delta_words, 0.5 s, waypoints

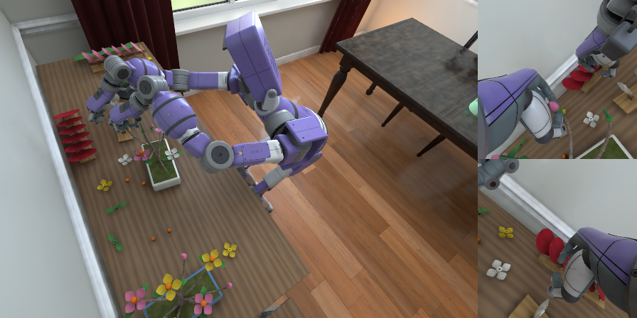R -448 766 660, -4 100 -4, -76 -5 -65, 9, tips 17 30 106, 17 65 108, 6 43 74, -10 40 66. L -329 699 573, -9 100 -2, 95 9 30, 4, tips 17 -31 106, 18 -58 108, 7 -43 73, -10 -41 65. Base. Camera 923, 9 83 56, 99 -11 0

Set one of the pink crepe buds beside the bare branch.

R right 0 close 1t500500500i500500500m500500500r500500499 L down 3t500498500i499497500m500500500r500500501
